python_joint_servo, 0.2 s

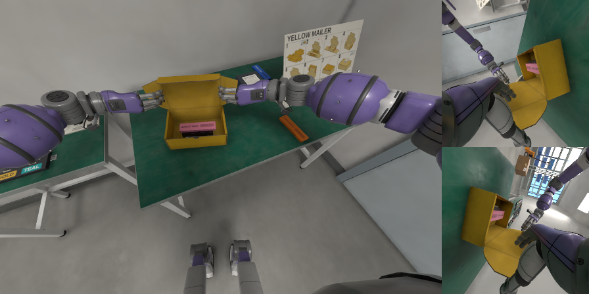R joints 92 50 -91 89 -14 22 5, 605 -84 954, 85 41 -34, -44 90 0, 86, tips 15 -4 124, 21 97 125, 4 97 125, -13 97 122. L joints 67 60 -56 84 -32 41 15, 595 225 953, 87 -35 -34, 37 93 0, 85, tips 15 3 125, 21 -97 126, 4 -97 125, -13 -97 122. Torso joints 447. Base. Head -4 59. Camera 148 -5 1315, 51 -4 -86, -7 -100 0
right.servo_j([1.611, 0.875, -1.580, 1.555, -0.242, 0.392, 0.093])
right.gripper.move(0.086)
right.move_thumb(0.015, -0.004, 0.124)
right.move_index(0.021, 0.097, 0.125)
right.move_middle(0.004, 0.097, 0.125)
right.move_ring(-0.013, 0.097, 0.122)
left.servo_j([1.178, 1.053, -0.976, 1.462, -0.564, 0.716, 0.254])
left.gripper.move(0.085)
left.move_thumb(0.015, 0.003, 0.125)
left.move_index(0.021, -0.097, 0.126)
left.move_middle(0.004, -0.097, 0.125)
left.move_ring(-0.013, -0.097, 0.122)
torso.move(0.447)
base.move(0.000, 0.000, 0.000)
head.move(-0.069, 1.028)

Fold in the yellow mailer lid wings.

right.servo_j([1.602, 0.788, -1.568, 1.440, -0.242, 0.417, 0.086])
right.gripper.move(0.080)
right.move_thumb(0.015, 0.000, 0.125)
right.move_index(0.021, 0.094, 0.126)
right.move_middle(0.004, 0.096, 0.125)
right.move_ring(-0.013, 0.095, 0.122)
left.servo_j([1.224, 0.964, -0.996, 1.356, -0.598, 0.742, 0.255])
left.gripper.move(0.083)
left.move_thumb(0.015, 0.002, 0.125)
left.move_index(0.021, -0.096, 0.126)
left.move_middle(0.004, -0.096, 0.125)
left.move_ring(-0.013, -0.095, 0.122)
